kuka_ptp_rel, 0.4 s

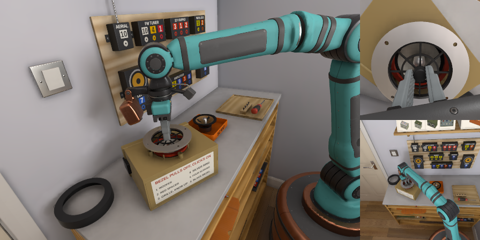R joints -33 12 82 0 86 7, 663 397 993, 0 0 -100, -45 89 0, 20. Camera 377 824 1301, 43 -78 -46, -90 -43 -10

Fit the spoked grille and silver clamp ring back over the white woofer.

PTP_REL {A1 0.06, A2 -0.10, A3 0.23, A4 0.00, A5 -0.14, A6 -0.06}
GRIP(15.9)
